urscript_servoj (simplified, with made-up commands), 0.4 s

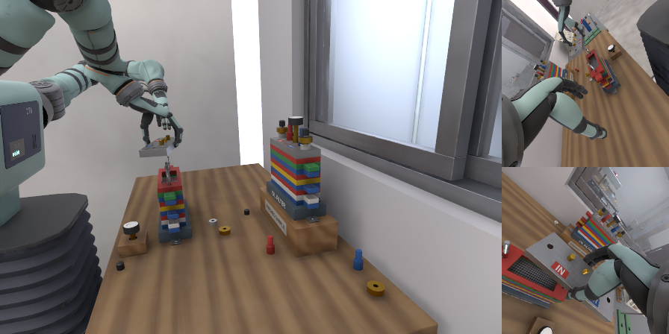R joints 130 50 -96 129 -130 97 -92, 417 -54 1040, 0 -1 -100, 98 -19 0, 52, tips 12 7 105, 20 71 105, 5 71 105. L joints 91 101 -74 120 -69 66 122, 413 260 1041, 0 0 -100, -31 95 0, 71, tips 13 2 104, 20 -81 105, 5 -81 105. Torso joints 215. Base. Camera 450 -800 1180, 23 93 -28, 97 -25 -5
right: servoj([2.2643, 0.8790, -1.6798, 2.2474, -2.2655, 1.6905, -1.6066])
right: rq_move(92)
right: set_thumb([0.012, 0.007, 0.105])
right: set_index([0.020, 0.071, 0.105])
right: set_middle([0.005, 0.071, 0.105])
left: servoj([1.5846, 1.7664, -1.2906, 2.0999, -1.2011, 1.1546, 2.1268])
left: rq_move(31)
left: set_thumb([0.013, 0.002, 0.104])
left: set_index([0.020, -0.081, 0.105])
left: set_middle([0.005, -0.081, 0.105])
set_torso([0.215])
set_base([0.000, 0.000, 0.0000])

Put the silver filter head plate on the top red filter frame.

right: servoj([2.2181, 0.7551, -1.6538, 2.1657, -2.3027, 1.5784, -1.6572])
right: rq_move(139)
right: set_thumb([0.016, 0.047, 0.093])
right: set_index([0.018, 0.049, 0.102])
right: set_middle([0.004, 0.051, 0.100])
left: servoj([1.5857, 1.7667, -1.2896, 2.1031, -1.2014, 1.1532, 2.1310])
left: set_thumb([0.013, 0.003, 0.104])
left: set_index([0.020, -0.082, 0.105])
left: set_middle([0.005, -0.082, 0.105])
set_base([0.000, 0.000, 0.0003])
